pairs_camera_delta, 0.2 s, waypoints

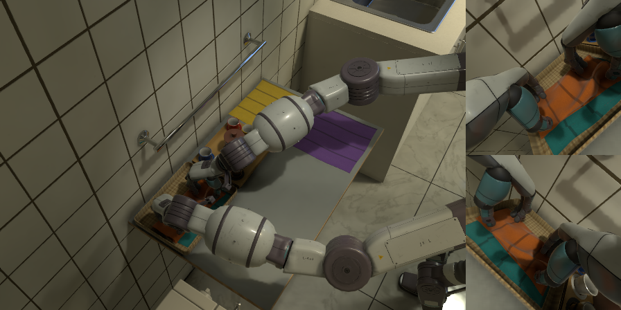R -93 124 1511, 4 63 78, -94 -25 24, 47, tips 21 24 153, 30 91 154, 6 92 154. L -196 218 1436, 1 62 78, 68 57 -46, 50, tips 22 -21 153, 30 -92 155, 6 -92 155. Base. Camera 1278, -2 -63 -78

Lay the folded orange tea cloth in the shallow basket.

R: position x=-1 y=+0 z=+2 rotation rx=-0.1 ry=+0.2 rz=+0.0 grip=+6 thumb thumb_x=+0 thumb_y=-2 thumb_z=+0 index index_x=+0 index_y=+5 index_z=+0 middle middle_x=+0 middle_y=+3 middle_z=+1 | L: position x=+0 y=+2 z=+2 rotation rx=+0.1 ry=+0.0 rz=+0.0 grip=+1 thumb thumb_x=+1 thumb_y=+0 thumb_z=+0 index index_x=+0 index_y=+0 index_z=+0 middle middle_x=+0 middle_y=-1 middle_z=+0 | base forward=+0 left=+0 turn_left=+0.0
